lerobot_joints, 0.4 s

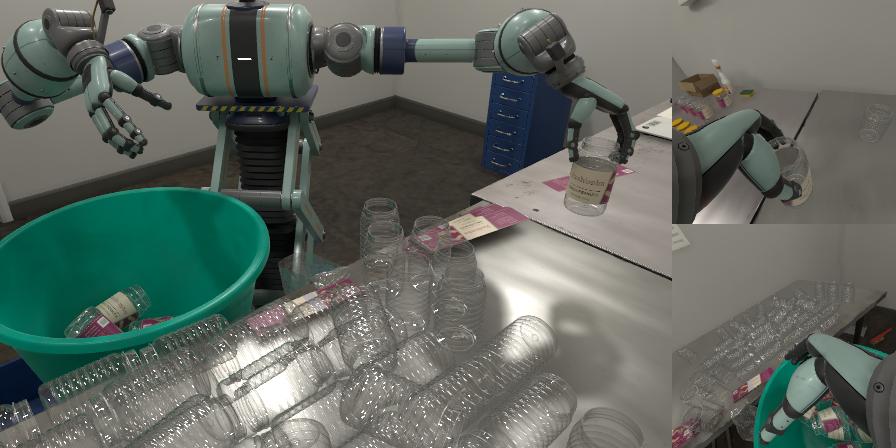R joints 77 38 -48 109 -103 77 -93, 549 -47 1055, -12 74 -66, 98 -3 -21, 96, tips 15 -12 123, 21 106 124, 4 106 125, -13 107 122. L joints 39 90 -22 92 -127 87 -85, 474 698 986, 37 -1 -93, 0 -100 1, 63, tips 15 -9 124, 21 -86 125, 4 -87 125, -13 -81 122. Torso joints 276. Camera 1375 351 1353, -86 -10 -50, -10 99 -2
{"right_j1.pos": 76.9, "right_j2.pos": 38.4, "right_j3.pos": -48.4, "right_j4.pos": 108.8, "right_j5.pos": -103.4, "right_j6.pos": 76.8, "right_j7.pos": -93.2, "right_grip.pos": 100, "right_thumb_x.pos": 14.9, "right_thumb_y.pos": -12.0, "right_thumb_z.pos": 123.1, "right_index_x.pos": 21.1, "right_index_y.pos": 105.6, "right_index_z.pos": 124.2, "right_middle_x.pos": 3.9, "right_middle_y.pos": 106.3, "right_middle_z.pos": 125.3, "right_ring_x.pos": -12.6, "right_ring_y.pos": 106.7, "right_ring_z.pos": 121.6, "left_j1.pos": 38.9, "left_j2.pos": 89.8, "left_j3.pos": -21.8, "left_j4.pos": 91.5, "left_j5.pos": -126.9, "left_j6.pos": 86.6, "left_j7.pos": -85.5, "left_grip.pos": 66, "left_thumb_x.pos": 15.1, "left_thumb_y.pos": -8.5, "left_thumb_z.pos": 124.5, "left_index_x.pos": 20.8, "left_index_y.pos": -86.0, "left_index_z.pos": 125.2, "left_middle_x.pos": 3.6, "left_middle_y.pos": -87.0, "left_middle_z.pos": 125.3, "left_ring_x.pos": -12.7, "left_ring_y.pos": -81.5, "left_ring_z.pos": 121.7, "t1.pos": 276.4}

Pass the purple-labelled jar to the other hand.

{"right_j1.pos": 77.9, "right_j2.pos": 37.4, "right_j3.pos": -49.4, "right_j4.pos": 108.5, "right_j5.pos": -104.7, "right_j6.pos": 77.3, "right_j7.pos": -93.9, "right_grip.pos": 100, "right_thumb_x.pos": 14.9, "right_thumb_y.pos": -12.0, "right_thumb_z.pos": 123.1, "right_index_x.pos": 21.1, "right_index_y.pos": 105.6, "right_index_z.pos": 124.3, "right_middle_x.pos": 3.9, "right_middle_y.pos": 106.3, "right_middle_z.pos": 125.3, "right_ring_x.pos": -12.6, "right_ring_y.pos": 106.7, "right_ring_z.pos": 121.6, "left_j1.pos": 41.0, "left_j2.pos": 94.2, "left_j3.pos": -19.3, "left_j4.pos": 99.4, "left_j5.pos": -111.8, "left_j6.pos": 82.2, "left_j7.pos": -83.6, "left_grip.pos": 50, "left_thumb_x.pos": 16.5, "left_thumb_y.pos": -29.7, "left_thumb_z.pos": 122.1, "left_index_x.pos": 20.3, "left_index_y.pos": -73.3, "left_index_z.pos": 124.4, "left_middle_x.pos": 3.9, "left_middle_y.pos": -79.3, "left_middle_z.pos": 124.5, "left_ring_x.pos": -12.6, "left_ring_y.pos": -79.3, "left_ring_z.pos": 121.7, "t1.pos": 276.4}
